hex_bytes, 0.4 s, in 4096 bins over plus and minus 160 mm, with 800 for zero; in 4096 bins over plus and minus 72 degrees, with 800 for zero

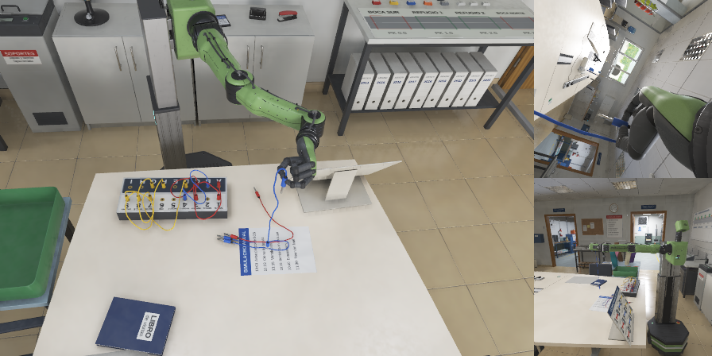R 103 763 619, -80 10 -59, 57 -15 -81, 0, tips 17 36 106, 19 58 108, 6 45 63, -10 43 56. Base. Camera 1358, 6 77 63, 100 -8 0

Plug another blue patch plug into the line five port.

8018017FF800800800FFF80080080080080080080080080080080080050B7FA81C
